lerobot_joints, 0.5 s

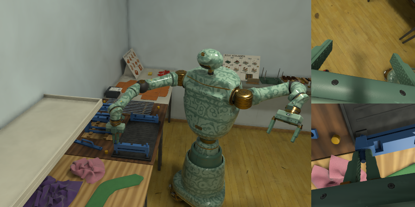R joints 98 25 -106 45 -100 83 139, 672 -267 108, 11 8 -99, -58 81 0, 11. L joints 87 147 -63 130 140 -70 -9, 243 526 343, 63 0 -78, -18 -97 -15, 110. Torso joints 289. Base. Camera 1374 756 1004, -64 -62 -46, -70 71 2
{"right_j1.pos": 98.1, "right_j2.pos": 24.9, "right_j3.pos": -106.3, "right_j4.pos": 44.9, "right_j5.pos": -100.0, "right_j6.pos": 82.9, "right_j7.pos": 138.9, "right_grip.pos": 10, "left_j1.pos": 86.7, "left_j2.pos": 146.6, "left_j3.pos": -63.3, "left_j4.pos": 129.6, "left_j5.pos": 139.6, "left_j6.pos": -70.4, "left_j7.pos": -9.0, "left_grip.pos": 100, "t1.pos": 288.6, "forward.pos": 0.0, "left.pos": 0.0, "turn_left.pos": 0.0}

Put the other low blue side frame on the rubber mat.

{"right_j1.pos": 95.2, "right_j2.pos": 23.9, "right_j3.pos": -105.6, "right_j4.pos": 42.4, "right_j5.pos": -99.5, "right_j6.pos": 80.7, "right_j7.pos": 138.9, "right_grip.pos": 0, "left_j1.pos": 86.8, "left_j2.pos": 146.6, "left_j3.pos": -63.3, "left_j4.pos": 129.6, "left_j5.pos": 139.6, "left_j6.pos": -70.4, "left_j7.pos": -9.0, "left_grip.pos": 100, "t1.pos": 288.6, "forward.pos": 0.0, "left.pos": 0.0, "turn_left.pos": 0.0}
